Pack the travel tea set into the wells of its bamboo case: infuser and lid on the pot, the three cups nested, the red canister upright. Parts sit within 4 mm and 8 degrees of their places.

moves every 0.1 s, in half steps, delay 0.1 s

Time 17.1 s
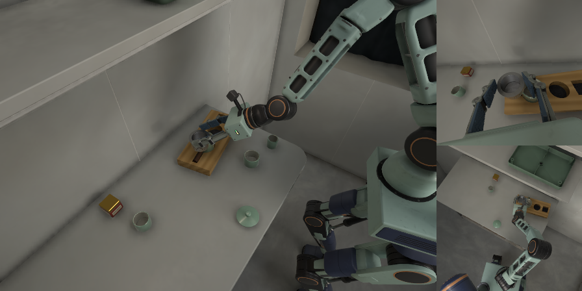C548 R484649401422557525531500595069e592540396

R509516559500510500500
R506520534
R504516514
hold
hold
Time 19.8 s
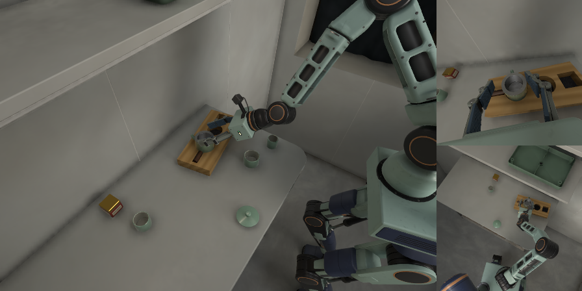C548 R490658404422557526532500595082e593547405

R555488413500462498500e551478502
R558500409500452498479e561496527
R556508411500446498500
R553514414500444498488
R553516416500444498500
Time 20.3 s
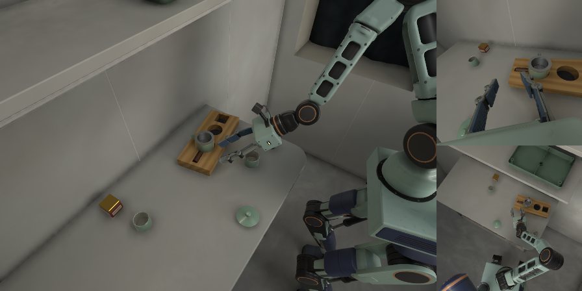C548 R505659380420559491489500599055e608547411

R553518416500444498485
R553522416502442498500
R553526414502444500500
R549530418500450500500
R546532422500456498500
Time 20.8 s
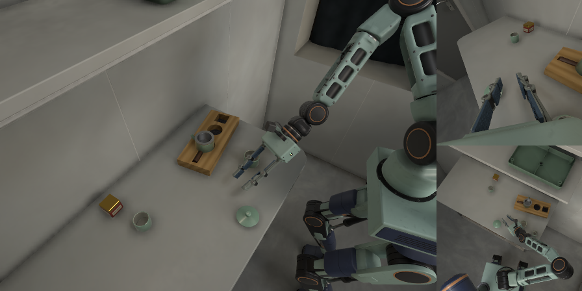C548 R519665356435560454442500582040e619564426

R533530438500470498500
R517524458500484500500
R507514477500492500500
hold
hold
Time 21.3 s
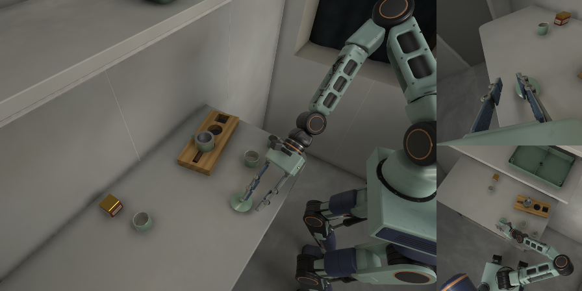C548 R524670346443561444430500571040e615571430

R500500500
hold
hold
R496498515500506500500
R491496531500512500500
R489496548500518500500
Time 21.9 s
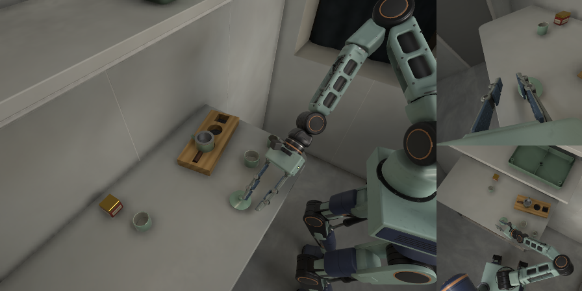C548 R524670348441561446432500574040e616570429

R486496554500520500500
R485502546500518500500e507482493
R487506532500512500500
R492506515
hold
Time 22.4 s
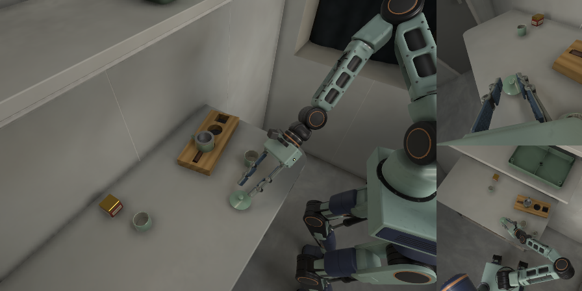C548 R520670359434561455444500583040e619568429

hold
hold
hold
R495514493
R488530485
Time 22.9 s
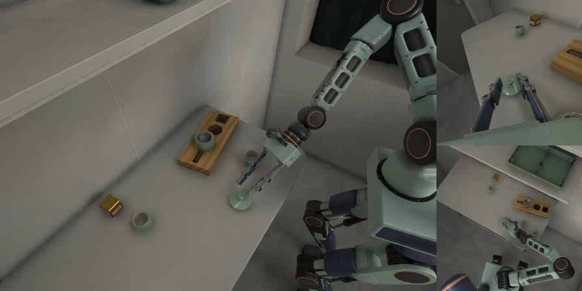C548 R520671359434561455444500583040e617568428

R484536484
R486534485
R491522491
R496510496
hold
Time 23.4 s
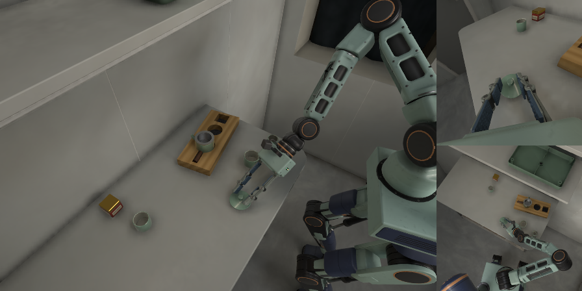C548 R517679356434561455443500582040e607572429

hold
R500500500500500500468
hold
hold
hold
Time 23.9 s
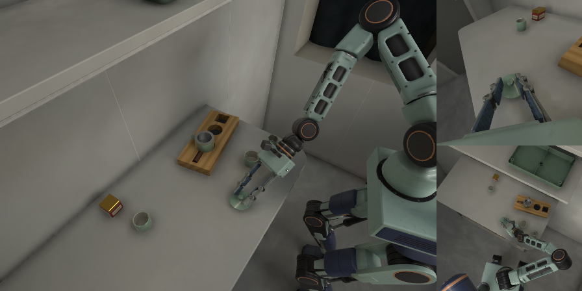C548 R517679356434561455443500582024e607572429

hold
hold
hold
hold
R497478508
R490456519500502500500
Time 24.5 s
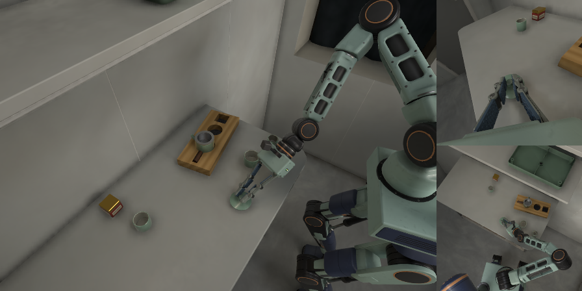C548 R516677357434561455444500583017e609571429

R478440539500510500500
R465436560500520500500
R456440577500532500500
R453448584498542500500e494426448
R447458586498548500500e473424437
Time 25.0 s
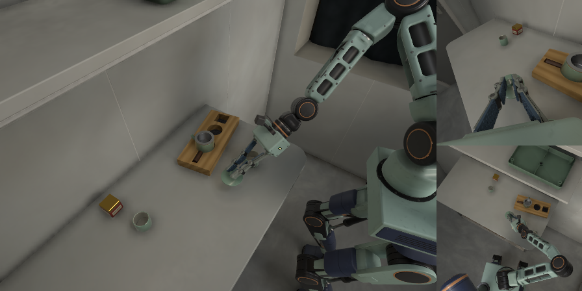C548 R507661374426561471464501593017e615556420

R446466591500550500500e458430430
R446472593502550500500e450442429
R444478593502548500500e444456434
R446488591500542500500e442476448
R451498584500536500500
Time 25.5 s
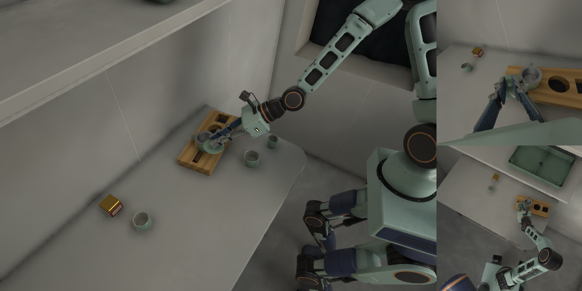C548 R492654399421561506508501600017e602543404

R465514562502522500500
R478524539502510500500
R490520519
hold
hold
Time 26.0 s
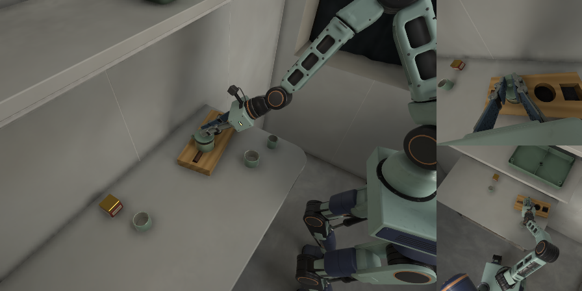C548 R486657409422561515519500598017e595546405

hold
hold
R500504502
R501510506
R501516506
R500518502
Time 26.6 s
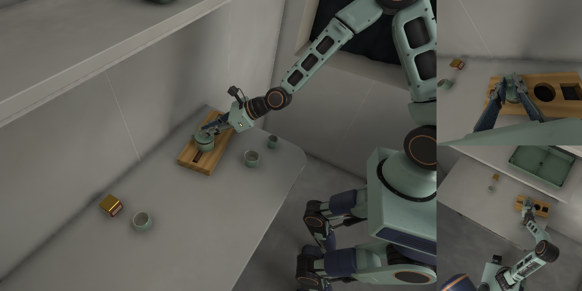C548 R487659410422561515519500598017e595547406

R500512500
R500504500500500500513
hold
hold
hold
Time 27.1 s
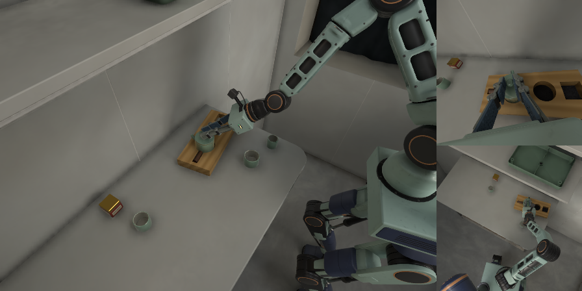C548 R487661410422561515518500598029e594549407

hold
hold
R514492496
R533484492502496500500
R561486487502488500500
R581496483500480500500
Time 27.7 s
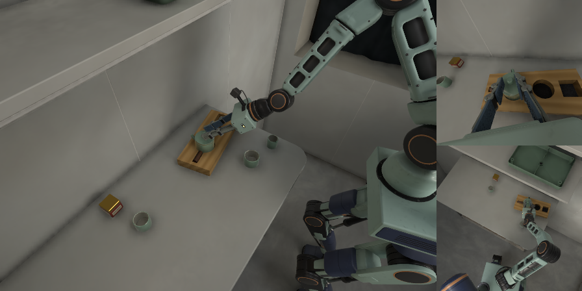C548 R492659409422561513516499599030e601546407

R593504481500474502500
R596510479500470500523
R596514477498468500500
R594518477498468500540
R591520482500472502535
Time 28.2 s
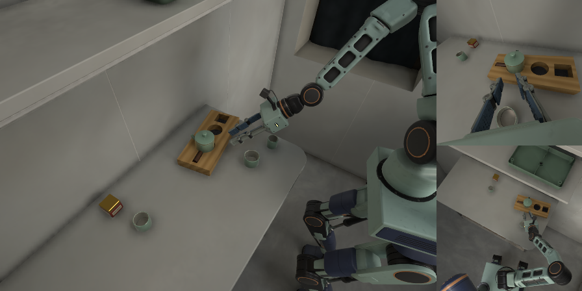C548 R517661402421561493491500600047e634555420

R581522483500476502500
R557526484500484500500
R535526488500492500500
R515516492
R506506499
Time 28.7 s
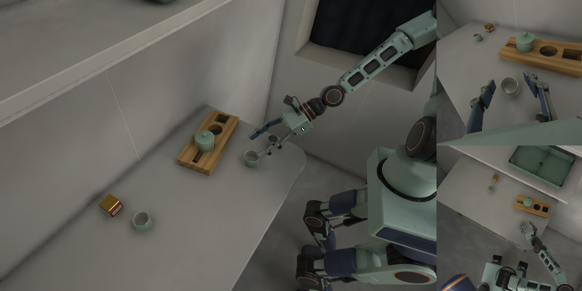C548 R533667398423561481475500597076e653568424

hold
hold
hold
R493512495
R487524491e459498513
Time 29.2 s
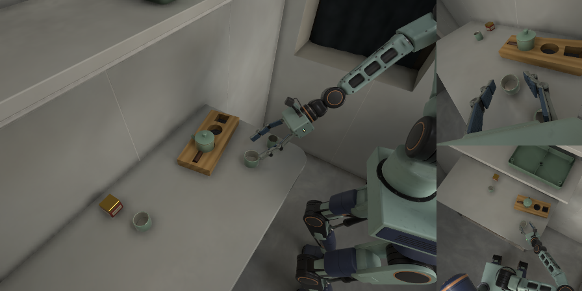C548 R533669397423561481475500597076e652568425

R483532490e451502516
R485530492e455506513
R489520495e471504509
R496508498e486500504
Re494498501
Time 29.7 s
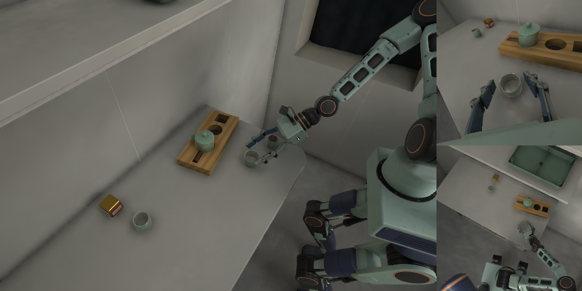C548 R530675396423561481475500597076e643570428

R500500500
hold
R500500500500500500469
hold
hold
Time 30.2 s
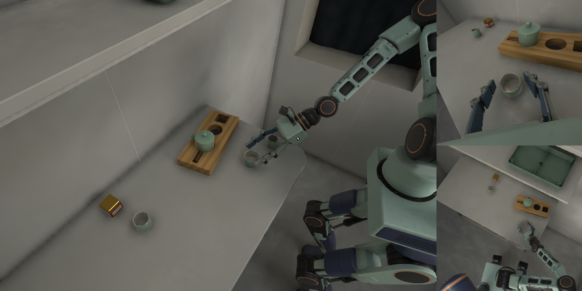C548 R530675396423561481475500597067e643569428

hold
hold
hold
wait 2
R494480505
R487460512
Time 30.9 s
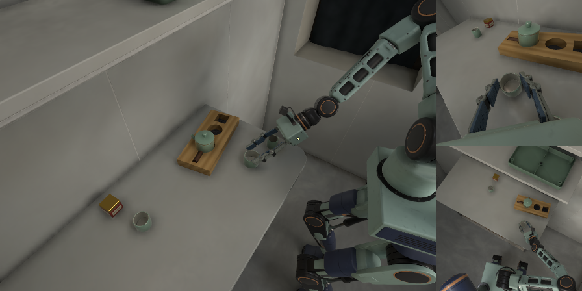C548 R530675396423561481475500597056e643569428

R471450529500506498500
R453448548500516500500
R436458560498526500500
R429472566498536500500e403434465
R425484569500540502500e382436455
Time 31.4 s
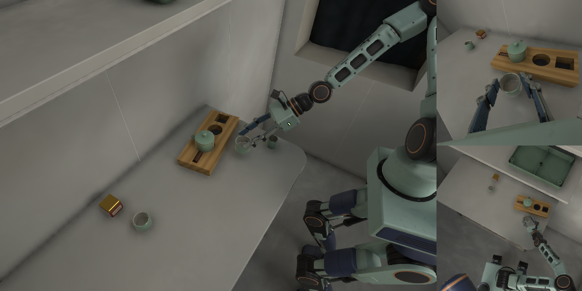C548 R518662408422561492490501600056e632556421

R425492571502542502500e380450453
R427498571502540500500e389470460
R435506564500532500500e404488471
R453514548500522500500e430502484
R471518531502512500500
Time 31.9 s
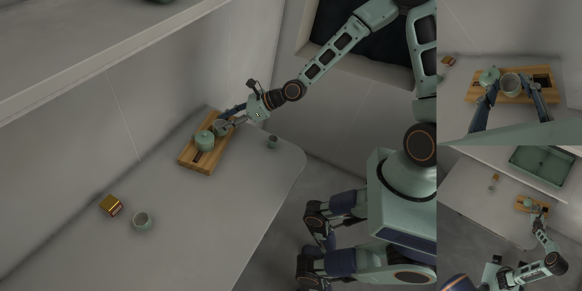C548 R499662426423561518523501597056e606550413

R488514515502506500500
hold
hold
hold
R500500502
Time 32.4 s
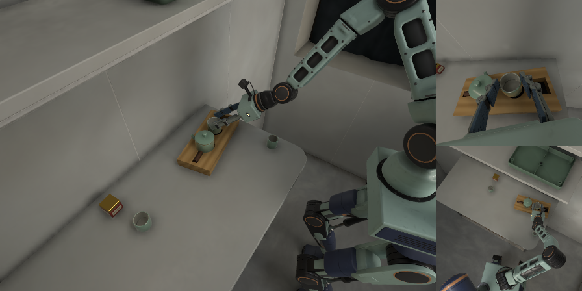C548 R496664429424561522527500596056e603551413

hold
R500500500
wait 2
R502504504
R503506506502500500500
R501510506
R500514500
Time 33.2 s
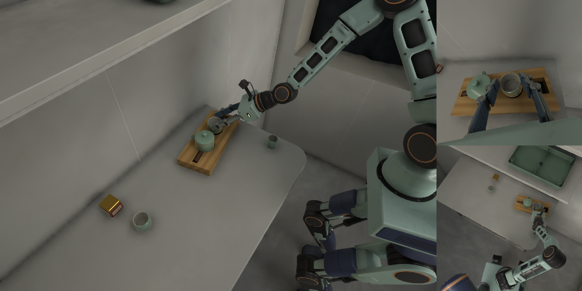C548 R496665430424561522527499596056e603552414

R500522500
R500528500
R500528500
R500524500
R500516500
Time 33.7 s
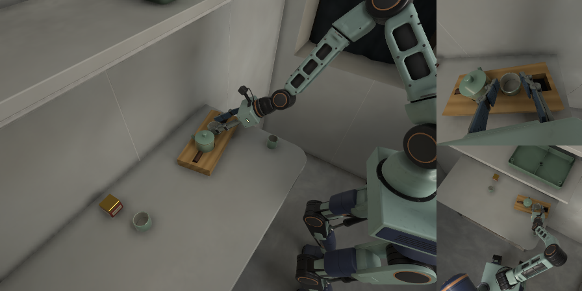C548 R496672430424561522527499596056e600558418

R500506500500500500510
R500502500500500500509
hold
R500500500
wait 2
R500476498
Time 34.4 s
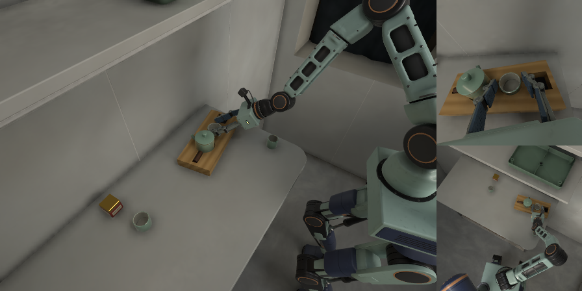C548 R496673430424561522527499596065e600558418

R500448496
R497422490500498500500
R492406481
R484404466500496500500
R476410450500494500500
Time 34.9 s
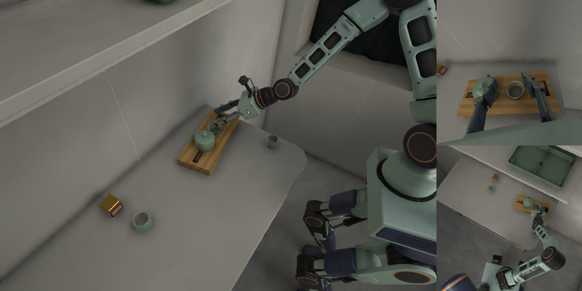C548 R495654427423560521526499597065e606543406

R467426435500492500500
R459444420500490502503
R454460411500490502503
R453472407500490502500
R453480405500490502500
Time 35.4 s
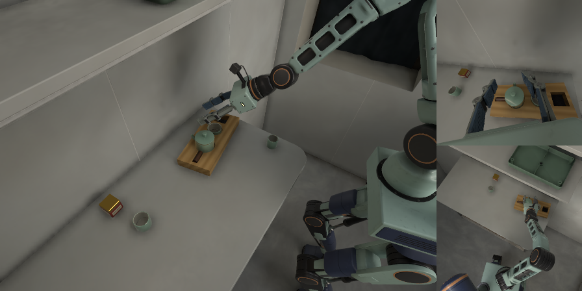C548 R484638406421560515518499598068e601534391

R451488403500490500500
R451494403498492500500
R451498401498490502500
R453506405500490502500
R453512405500490502500
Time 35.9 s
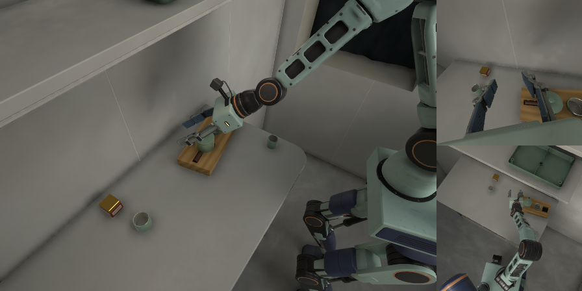C548 R470635380419559508509500600068e589534380

R453520405500490500500
R453526407500490500500e442524468
R455540408498490502500e435534475
R456550416498492502500e434542483
R459562422500492502500e430554490
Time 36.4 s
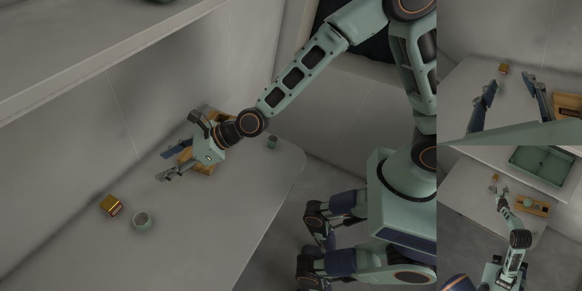C548 R457643354419558500500500600068e572542372

R462570430500492502500e431562492
R465574442498492502500
R469574453498494500500
R474562469500496500500
R482546484
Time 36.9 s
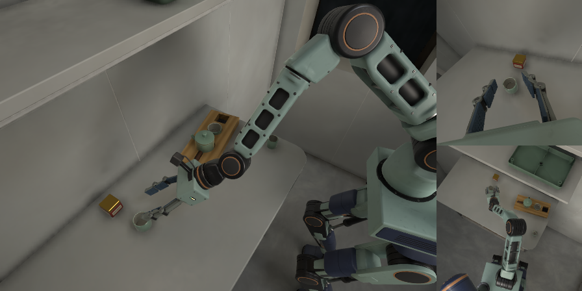C548 R447663337419558495493500600068e555559370

R492522497
R498506500498498500500
R500500500
R500500502500500500500
hold
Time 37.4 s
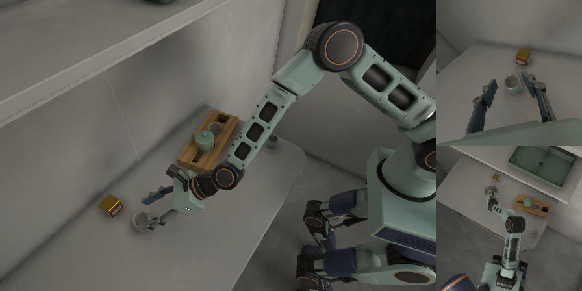C548 R445668336419558494492500600068e553562371

hold
hold
R492510501
R482520502
R480526502
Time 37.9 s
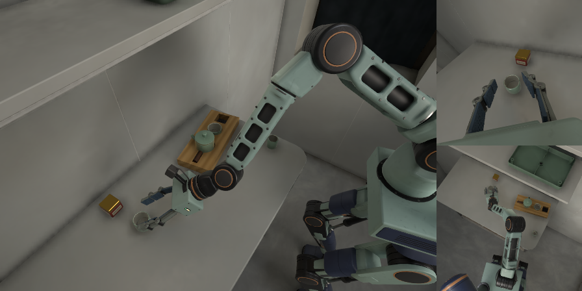C548 R443670336419558494492500600068e552564371

R482524502
R488516501
R496508498
R500502498
hold
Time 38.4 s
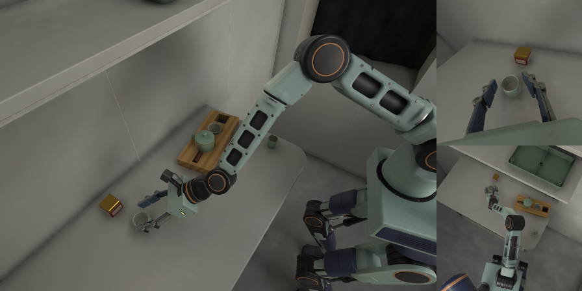C548 R441674336418558494492500600068e549568371

hold
R498500500500500500469
hold
R500500500
hold
hold
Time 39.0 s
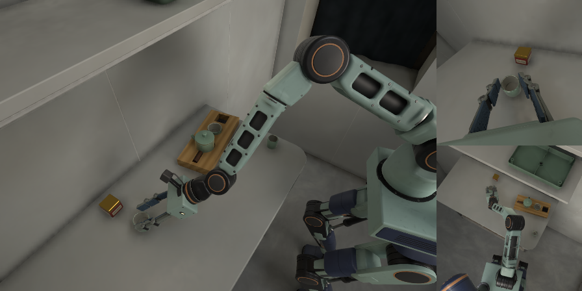C548 R441674336418558494492500600049e549568371

hold
hold
hold
R502480504
R507456509500502500500
R515432522500504500500
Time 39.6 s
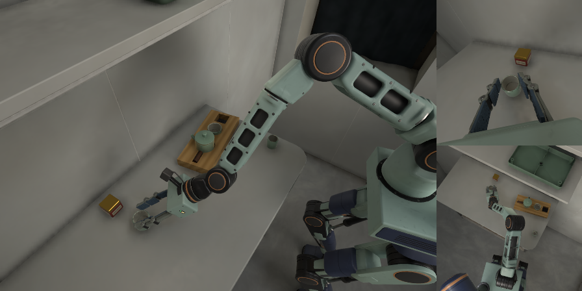C548 R441669337418557494493500600049e551565371

R522420536500506500500e548428495
R528416549500508500500e556426496
R533420559500510500500e560430499
R538430566500510500500
R541438574500510500500
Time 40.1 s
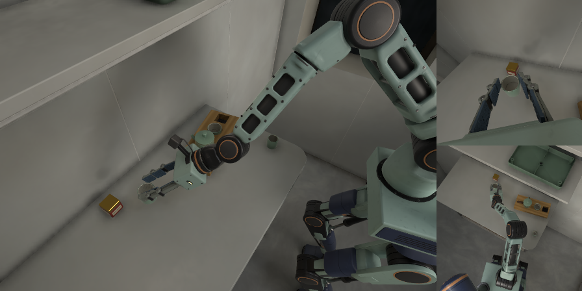C548 R450647351418557500501500600049e567546371

R543448580500510500500
R547458581502510500500
R550468587502512500500
R550478589500512498500
R549486591500512498500
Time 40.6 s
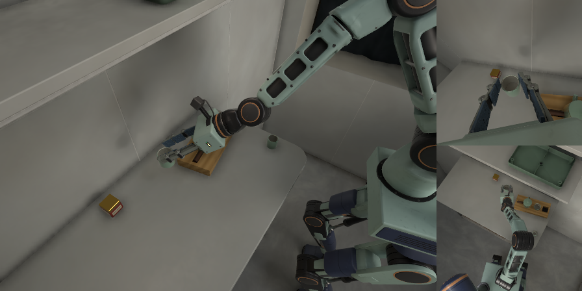C548 R463636374419557509511500599049e583536377

R549490591500512500500
R551496591500512500500
R551502593500512500500e541494528
R551508591500512500500e536498530
R551512591500512500500e534502536
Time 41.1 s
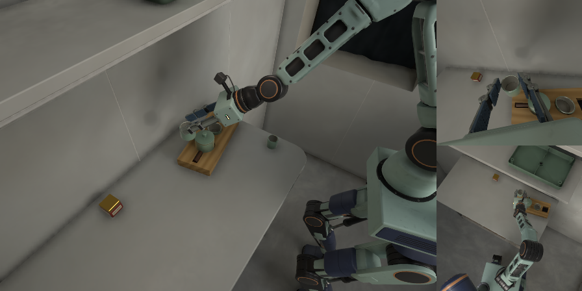C548 R477636400420558518523500597049e596533385

R551520591500510500500e533508543
R548528589500510500500
R548538585502510500500e529526559
R545548579502510500500e526538568
R536560566500510502500e514546567
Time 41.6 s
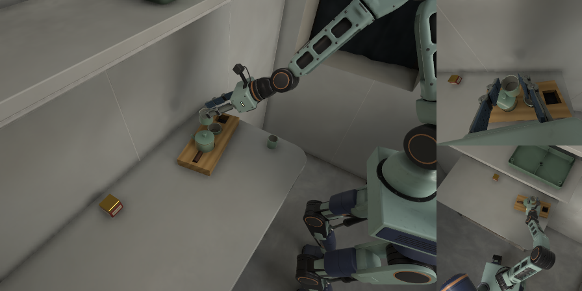C548 R491645423423558526532500595049e604539400

R526568549500508502500e499548559
R515562528
R507546511
R502524504500502498500
R500508500
